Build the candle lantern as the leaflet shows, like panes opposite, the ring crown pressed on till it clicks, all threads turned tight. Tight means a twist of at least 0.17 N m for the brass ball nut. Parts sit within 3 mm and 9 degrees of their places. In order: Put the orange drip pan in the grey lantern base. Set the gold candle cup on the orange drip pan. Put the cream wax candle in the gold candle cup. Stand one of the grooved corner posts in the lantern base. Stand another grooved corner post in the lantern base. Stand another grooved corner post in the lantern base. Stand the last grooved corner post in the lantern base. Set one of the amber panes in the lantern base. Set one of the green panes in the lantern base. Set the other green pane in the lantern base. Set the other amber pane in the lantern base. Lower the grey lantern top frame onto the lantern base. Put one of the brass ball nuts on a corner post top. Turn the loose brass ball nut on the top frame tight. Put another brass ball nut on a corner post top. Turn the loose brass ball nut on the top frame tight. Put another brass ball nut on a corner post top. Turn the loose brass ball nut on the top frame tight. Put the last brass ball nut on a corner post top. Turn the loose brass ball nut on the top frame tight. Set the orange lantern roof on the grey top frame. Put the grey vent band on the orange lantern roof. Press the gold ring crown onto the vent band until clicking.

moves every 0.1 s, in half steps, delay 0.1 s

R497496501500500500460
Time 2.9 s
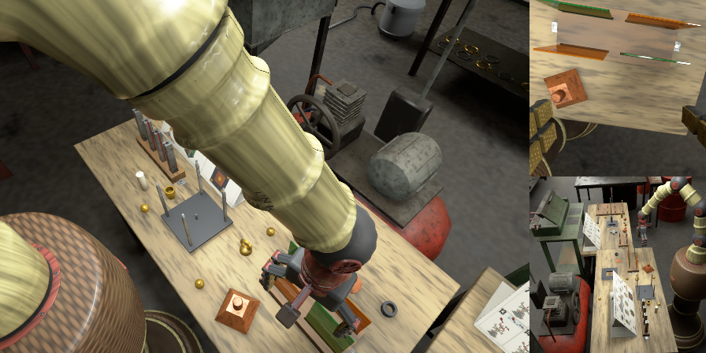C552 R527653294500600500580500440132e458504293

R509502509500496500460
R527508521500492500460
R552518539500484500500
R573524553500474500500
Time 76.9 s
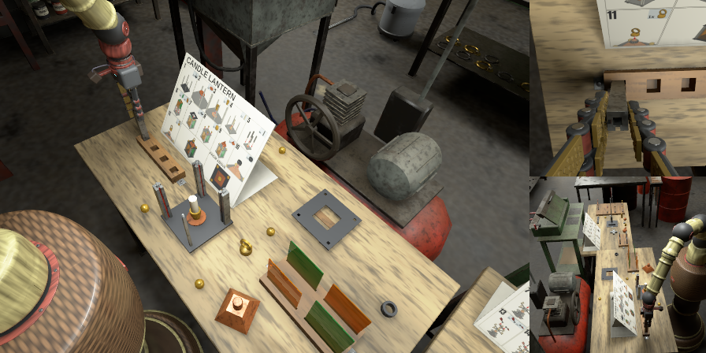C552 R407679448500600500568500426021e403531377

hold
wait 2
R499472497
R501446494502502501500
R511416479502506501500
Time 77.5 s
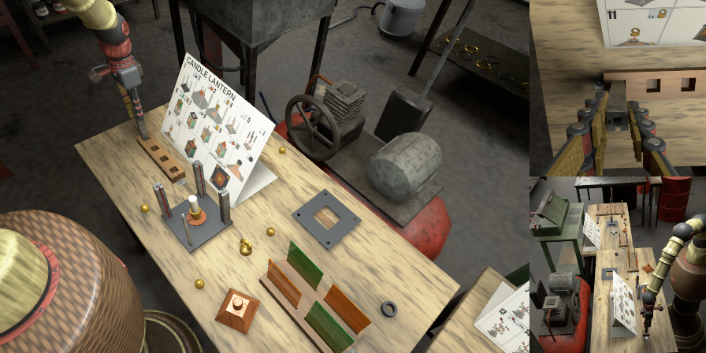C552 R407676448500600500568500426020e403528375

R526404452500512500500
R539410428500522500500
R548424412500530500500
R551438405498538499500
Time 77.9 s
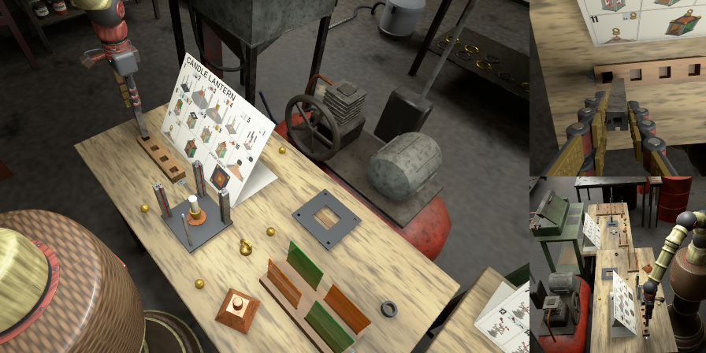C552 R412660438499600501559501419020e406514360

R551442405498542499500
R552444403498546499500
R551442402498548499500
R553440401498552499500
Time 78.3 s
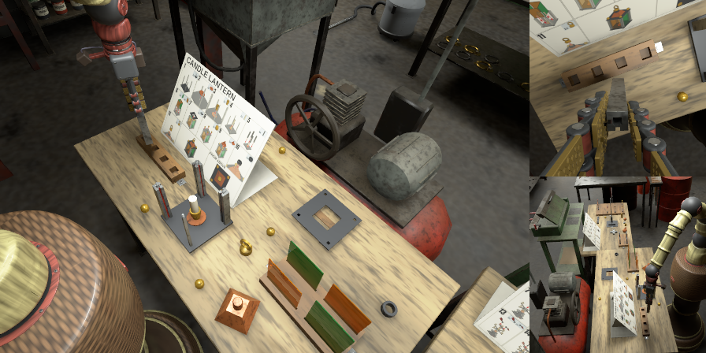C552 R423649419500600501533501406020e409502344

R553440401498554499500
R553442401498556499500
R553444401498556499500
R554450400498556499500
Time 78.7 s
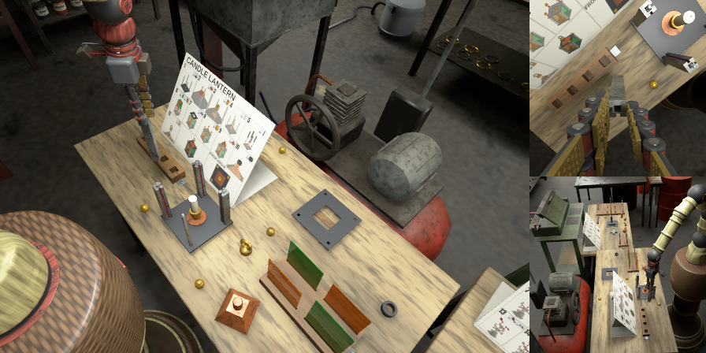C552 R433638399500600502496502400011e410493325

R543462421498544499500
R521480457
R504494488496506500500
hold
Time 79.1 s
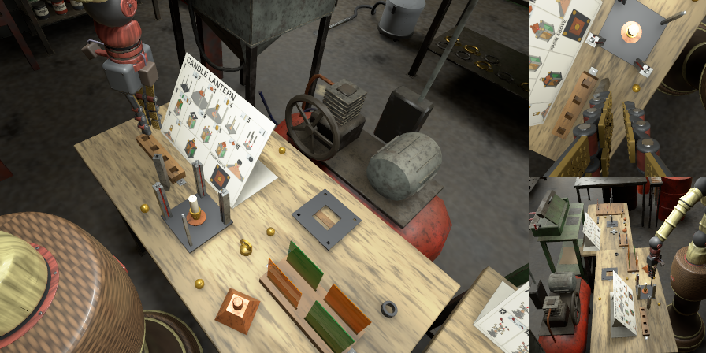C552 R440631386500600502472502404012e409491316

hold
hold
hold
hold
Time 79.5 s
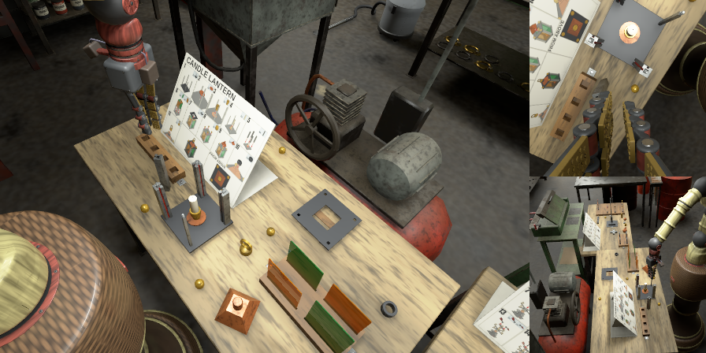C552 R440632387500600500472500404012e409491316

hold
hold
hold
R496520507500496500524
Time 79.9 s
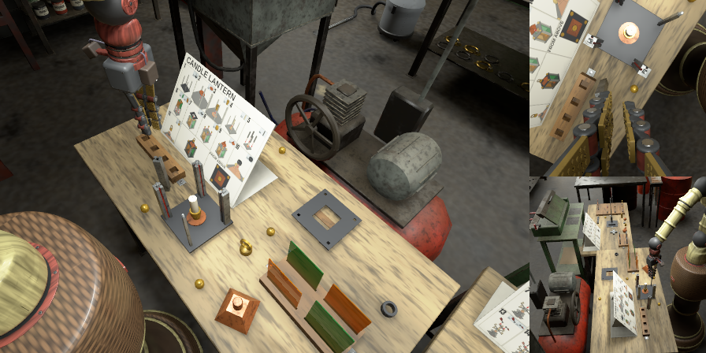C552 R440632387500600500472500404012e409491317

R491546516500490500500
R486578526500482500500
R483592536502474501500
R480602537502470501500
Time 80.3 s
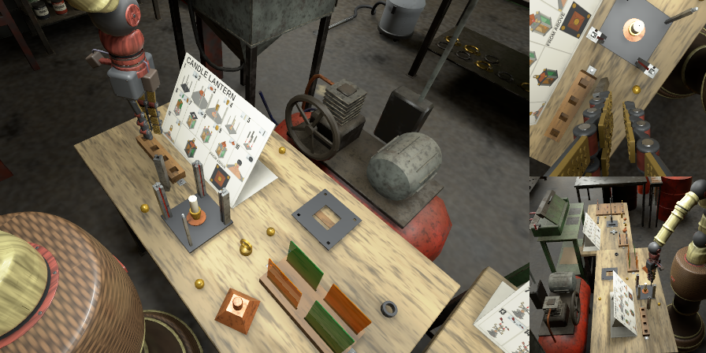C552 R438643392500600500481500402012e413497329

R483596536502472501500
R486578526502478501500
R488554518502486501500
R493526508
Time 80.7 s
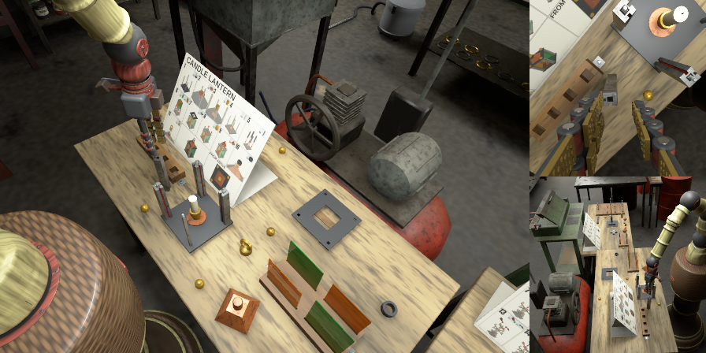C552 R434662399499600499498499400036e416506344

R498508499503498499500
hold
hold
hold
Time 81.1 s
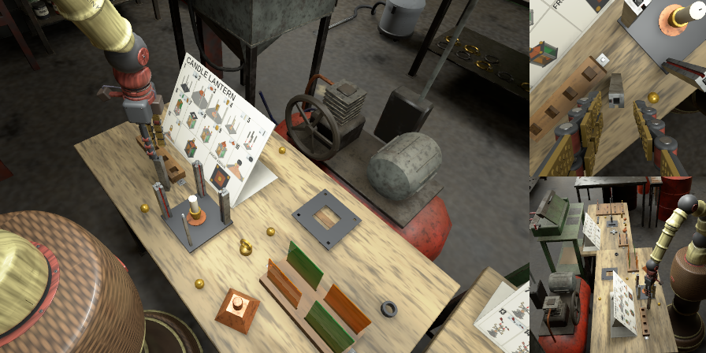C552 R434664400500600500500500400036e416507345

hold
hold
R501496498
R501496498
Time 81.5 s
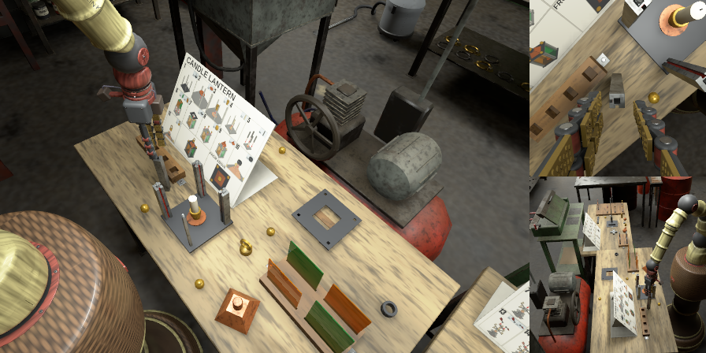C552 R434664400500600500500500400036e416507345

hold
hold
hold
hold
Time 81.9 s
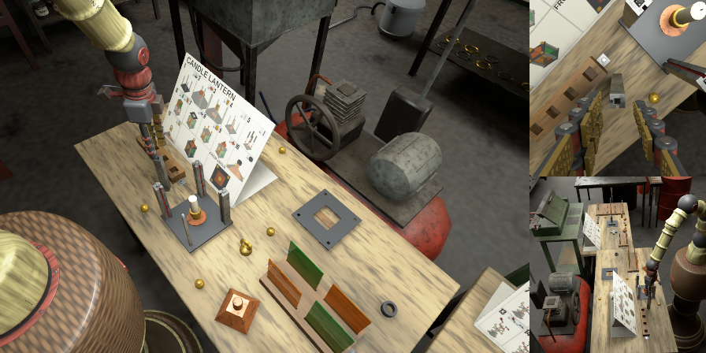C552 R434664400500600500500500400036e416507345

R500516500500504500500
R500538500500506500500
R500558500500506500500
R500560500
R500552496
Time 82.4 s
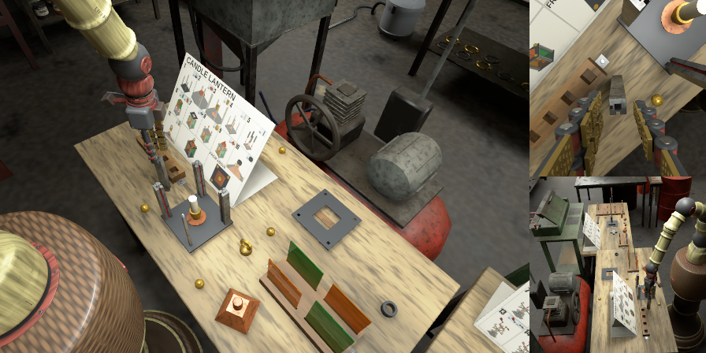C552 R434673401500600500496500400036e418514352

R499536493
R500514496
hold
R501496498
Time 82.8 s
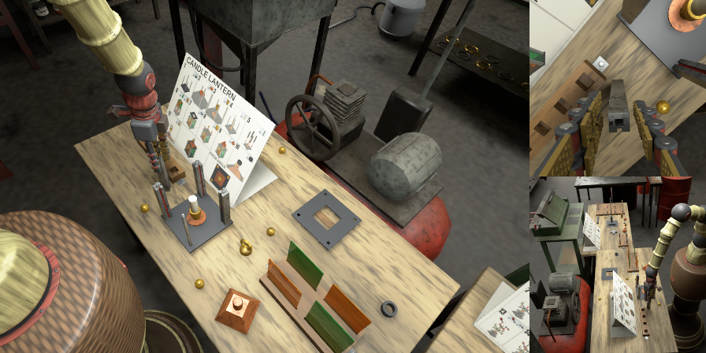C552 R434680400500600500496500400036e419517355

R501498498500502500476
hold
hold
hold
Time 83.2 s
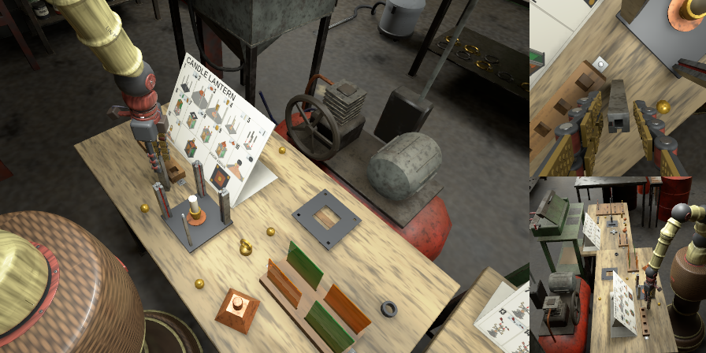C552 R434680401500600500495500400036e419517355

hold
hold
hold
hold
hold
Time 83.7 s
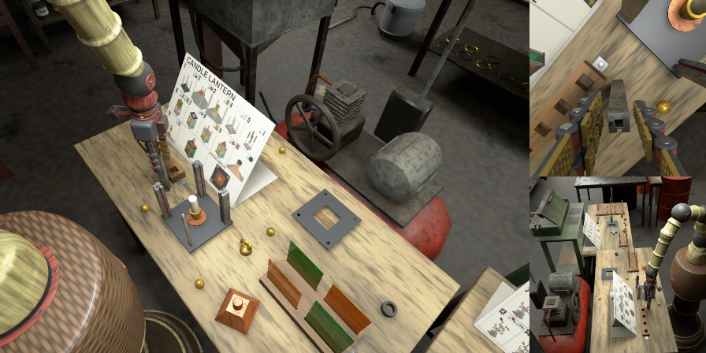C552 R434680400500600500495500400031e419517355

hold
hold
hold
hold
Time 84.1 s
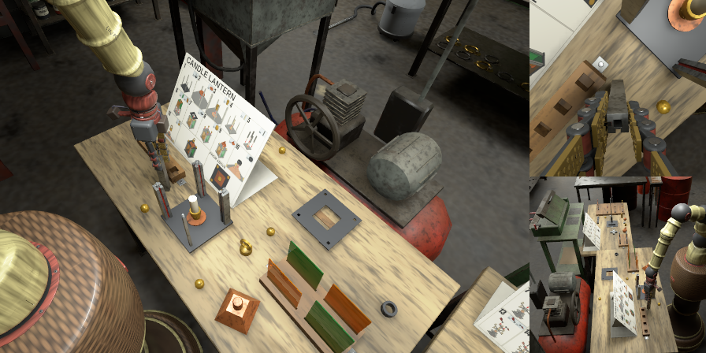C552 R434680400500600500495500400021e419517355

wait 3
R499474497
R500446496
R505412491502502501500
R510390481500504500500
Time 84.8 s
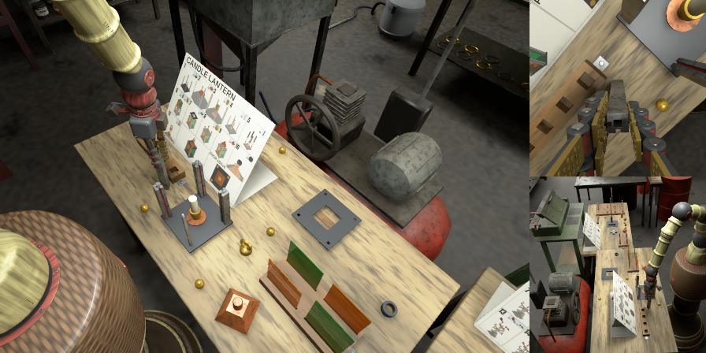C552 R434674400500600500495500400020e418511349

R517380468500508500500
R522382460500512500500
R523388453500516500500
R526390452500520500500
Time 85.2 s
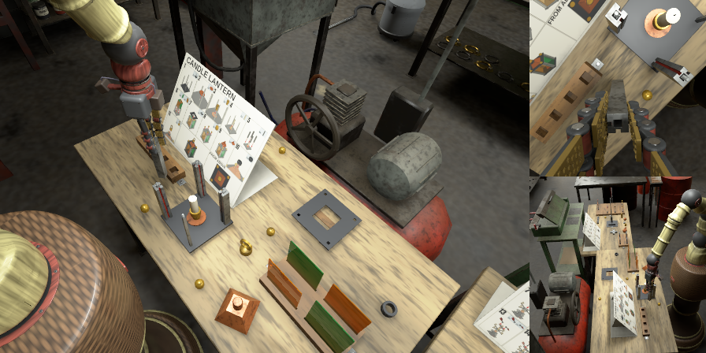C552 R437651394500600501489501401020e414498330

R528390449499524502500
R530396444499528502500
R539426428498538499500
R548460408498550499500
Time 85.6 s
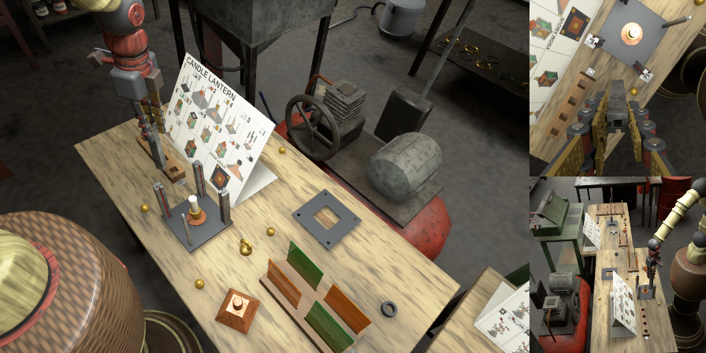C552 R443631383499600501472501404020e409489312

R554482393500556500500
R556488392500556500500
R555494393498550499500
R551500401498542499500
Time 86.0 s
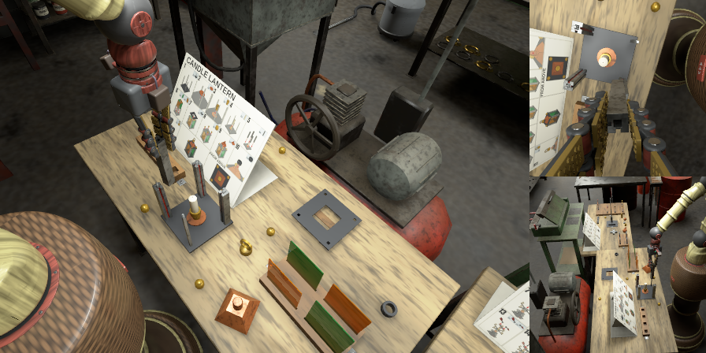C552 R453628363499600502439501421020e406487300

R537514427498528499500
R522524455498516499500
R509520480
hold
